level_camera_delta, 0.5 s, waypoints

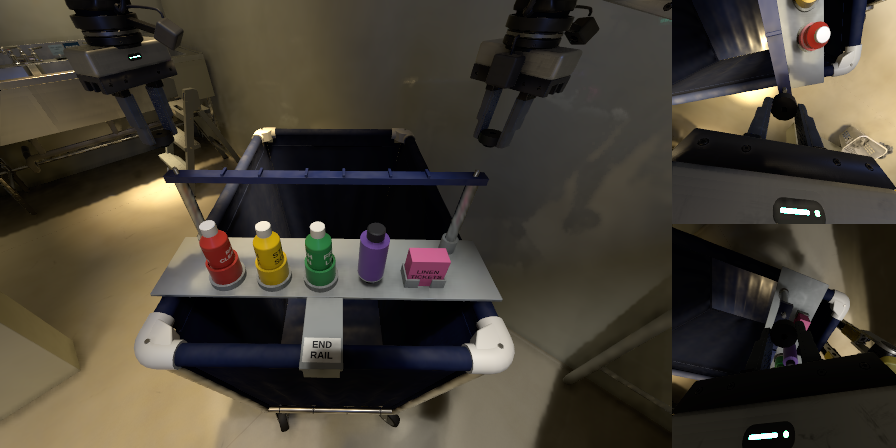R 251 180 414, 0 100 0, 52 0 -86, 32. L -289 179 424, 0 100 0, -42 0 -91, 32. Base. Head 0 42. Camera 487, 0 67 74, 100 0 0

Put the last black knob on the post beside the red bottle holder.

R499542500500500500468 L500538497499501501490
